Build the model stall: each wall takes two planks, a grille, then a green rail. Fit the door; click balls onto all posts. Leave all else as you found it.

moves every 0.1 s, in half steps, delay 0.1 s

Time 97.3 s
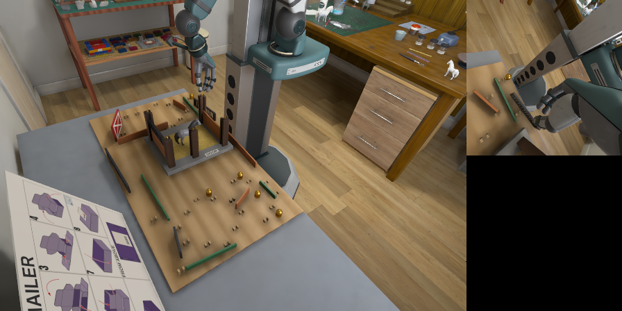C544 R477637473492595469564529571014t515533624i524561625m506561626e520513497

R503548500508514497500
R499530501
hold
hold
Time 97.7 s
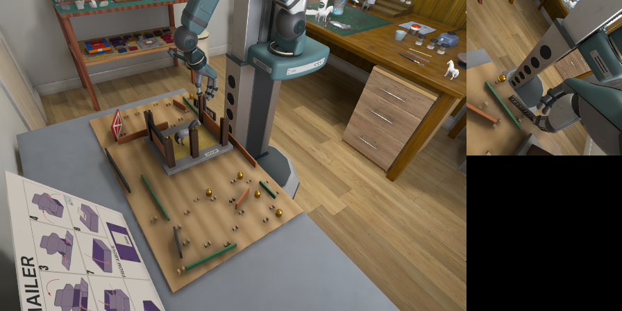C544 R478645473491597476571523566014t515533624i524561625m506561626e512518492

hold
R501518499
R503536497
R503544497500498500500
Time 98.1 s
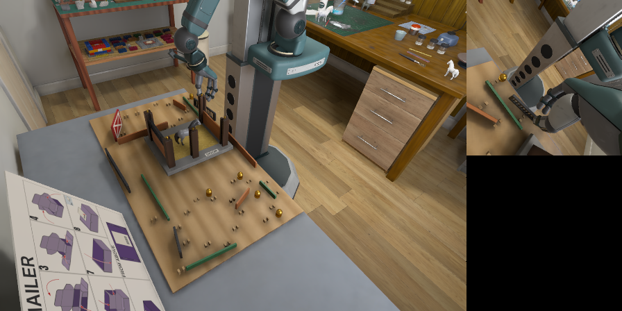C544 R478648473490597476571523566014t515533624i524561625m506561626e512519492

R500540497
R500534500499500501500
R500528500
R501518501
